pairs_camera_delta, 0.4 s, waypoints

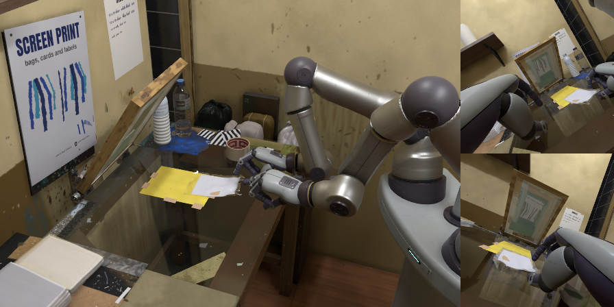R 38 70 1492, -71 58 40, -65 -76 -6, 8, tips 16 30 137, 24 72 138, 5 36 98, -11 30 88. L 77 116 1218, -44 50 74, 74 67 -1, 12, tips 16 -27 137, 25 -75 138, 6 -37 99, -11 -31 88. Camera 895, 0 -84 -54

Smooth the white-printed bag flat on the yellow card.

R: position x=+25 y=+1 z=-11 rotation rx=+0.0 ry=+3.7 rz=+1.2 grip=+4 thumb thumb_x=+0 thumb_y=-3 thumb_z=+0 index index_x=+1 index_y=+3 index_z=+0 middle middle_x=+0 middle_y=+0 middle_z=+0 ring ring_x=+0 ring_y=+0 ring_z=+0 | L: position x=+0 y=+0 z=+0 rotation rx=+0.3 ry=+0.1 rz=+0.3 grip=+1 thumb thumb_x=+1 thumb_y=+0 thumb_z=+1 index index_x=+0 index_y=-1 index_z=+0 middle middle_x=+0 middle_y=+0 middle_z=+0 ring ring_x=+0 ring_y=+0 ring_z=+0
